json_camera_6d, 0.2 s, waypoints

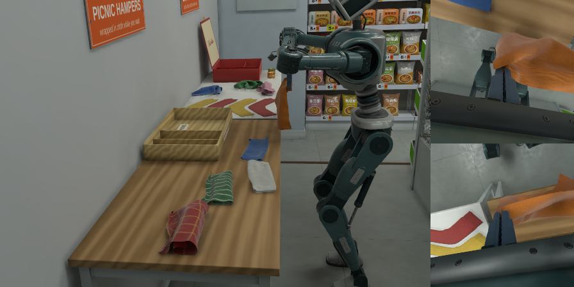R 362 -326 2247, 5 94 33, -14 33 -93, 2. L 338 -264 2082, 4 94 33, 14 -33 93, 2. Base. Camera 706, -4 -94 -34
{"right": {"position": [0.362, -0.326, 2.247], "rotation": [0.989, 0.000, -0.148, -0.140, 0.333, -0.932], "gripper": 0.002}, "left": {"position": [0.338, -0.264, 2.082], "rotation": [-0.990, -0.008, 0.142, 0.136, -0.333, 0.933], "gripper": 0.002}, "base": [0.000, 0.000, 0.000]}

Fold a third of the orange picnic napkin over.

{"right": {"position": [0.375, -0.309, 2.253], "rotation": [0.989, 0.000, -0.148, -0.140, 0.333, -0.933], "gripper": 0.001}, "left": {"position": [0.350, -0.246, 2.085], "rotation": [-0.990, -0.007, 0.140, 0.134, -0.334, 0.933], "gripper": 0.000}, "base": [0.000, 0.000, 0.000]}
